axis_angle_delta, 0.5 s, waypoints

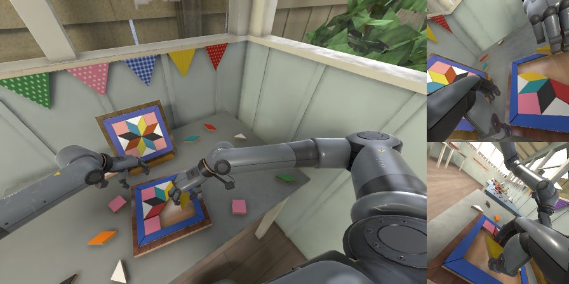R 421 -11 83, 0 23 -97, -3 97 23, 32, tips 16 22 123, 26 71 125, 6 71 124, -13 41 60. L 559 155 87, -1 1 -100, -60 80 1, 66, tips 17 -5 123, 27 -88 125, 6 -89 125, -13 -40 66. Base. Camera 128 -25 625, 69 -22 -69, -30 -95 0

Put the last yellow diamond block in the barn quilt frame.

right position: -1.7 7.2 -1.2; rotation: 0.54 -0.05 0.84 6.4; gripper: 1.8; thumb: 0.0 0.4 -0.1; index: 0.0 -0.2 0.0; middle: 0.0 -0.2 0.0; ring: 0.0 0.0 0.0
left position: 0.0 0.0 0.0; thumb: 0.0 0.0 0.0; index: 0.0 0.0 0.0; middle: 0.0 0.0 0.0; ring: 0.0 0.0 0.0
base: 0.0 0.0 0.0
